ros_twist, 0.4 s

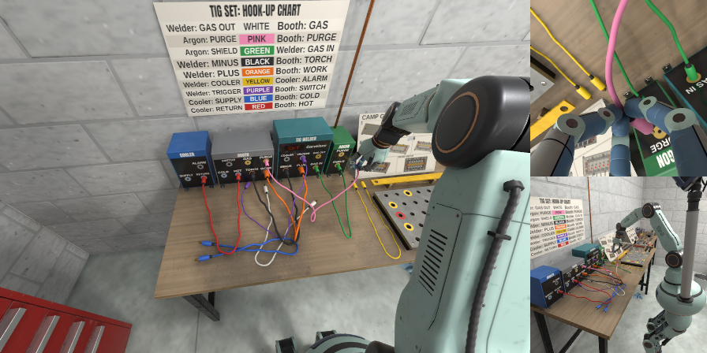R 542 -239 175, 27 -1 -96, 90 37 24, 1, tips 0 -4 147, 14 7 147, -3 4 148. Base. Head -8 46. Camera 52 199 685, 69 -10 -72, -14 -99 0

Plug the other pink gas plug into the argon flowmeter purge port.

twist: {linear: {x: 0.096, y: -0.005, z: -0.077}, angular: {x: 0.00, y: 0.00, z: 0.00}}
gripper: {position: 0.036}
thumb: {thumb_x: 0.000, thumb_y: -0.003, thumb_z: 0.002}
index: {index_x: 0.002, index_y: 0.003, index_z: 0.006}
middle: {middle_x: -0.003, middle_y: 0.002, middle_z: 0.005}
cmd_vel: {linear: {x: 0.000, y: 0.000}, angular: {z: 0.000}}
head: {pan: 0.00, tilt: 0.00}
